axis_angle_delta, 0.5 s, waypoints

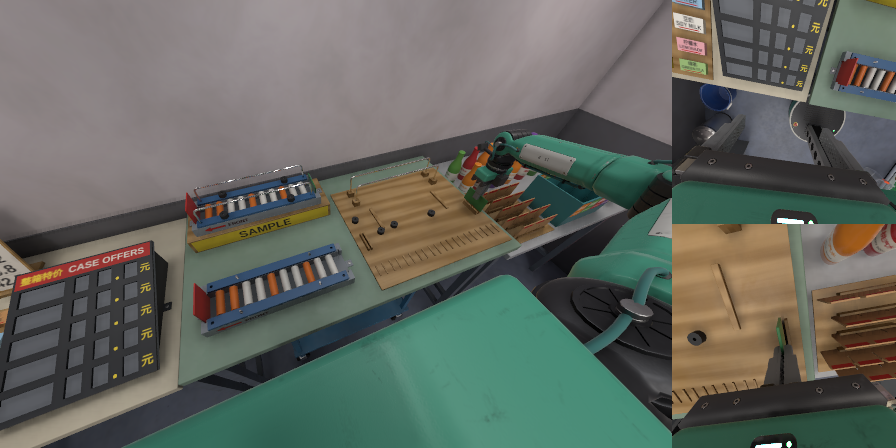R 491 -737 917, 0 0 -100, -1 -100 0, 3. L 352 411 1174, 0 0 -100, 0 -100 0, 110. Base. Head -22 50. Camera 125 -30 1477, 60 -24 -77, -37 -93 0

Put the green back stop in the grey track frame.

right position: -1.3 17.1 4.7; rotation: -0.15 -0.97 -0.18 0.1; gripper: 0.0
left position: 0.0 0.1 0.0; rotation: -1.00 -0.02 0.00 0.1
base: 0.0 0.0 0.0
head: 0.1 0.0
